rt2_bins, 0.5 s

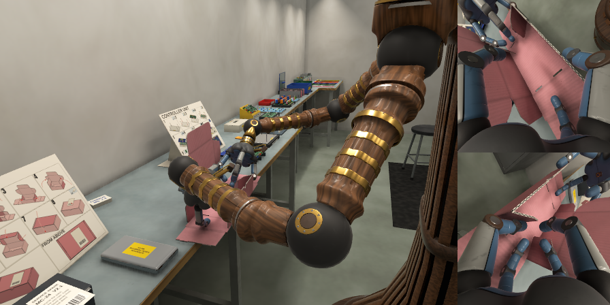R 645 -6 851, -3 81 -58, 91 26 32, 44, tips 0 -32 176, 29 0 176, 1 31 175, -29 0 175. L 617 203 873, 15 -75 -65, -99 -11 -10, 152, tips 0 86 179, 85 0 179, 0 -86 178, -75 0 178. Base. Camera 98 1080 1362, 44 -85 -31, -89 -45 -4

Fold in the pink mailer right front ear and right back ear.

0 127 123 130 119 182 88 183 128 126 129 131 128 129 128 130 129 124 128 129 128 128 128 128 128 128 72 128 128 128 128 128 128 128 129 128 128 128 128 128 128 128
